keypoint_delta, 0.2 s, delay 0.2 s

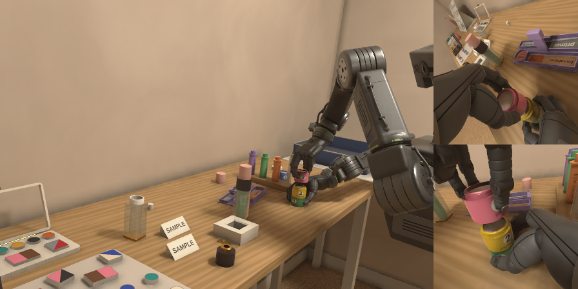R 294 416 1208, -44 62 -66, -83 0 55, 35, tips 13 16 104, 20 64 105, 5 64 105, -8 36 47, -18 35 43. L 292 331 1206, 1 100 0, 82 0 57, 34, tips 13 -16 105, 21 -63 105, 5 -63 105, -9 -35 47, -18 -35 43. Base. Camera 432, 2 21 98, 100 -10 0

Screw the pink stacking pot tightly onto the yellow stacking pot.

R500502501488500507513501491t502531489i499485497m500484495r500500500l501499501 L499518501489501490511501511t503467488i497519495m500517494r500500500l500500500 B500500500
